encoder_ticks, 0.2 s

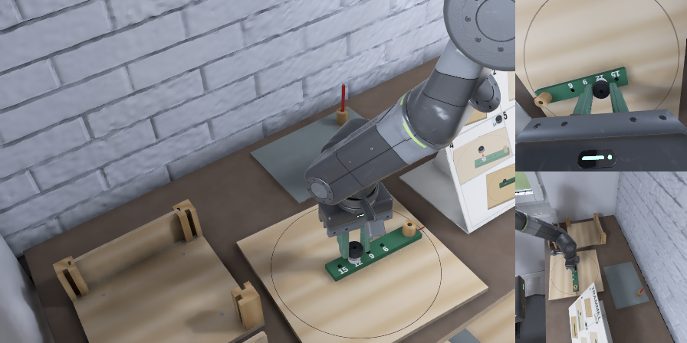R joints -16 40 100 0 40 -145, 493 54 58, 0 0 -100, 33 94 0, 28. Torso joints 446. Base. Camera 50 483 814, 64 -37 -67, -58 -80 -11
1868,2498,3189,2045,2503,404,28,446,0,0,2048

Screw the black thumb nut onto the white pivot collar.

1868,2505,3192,2045,2494,404,0,446,0,0,2048
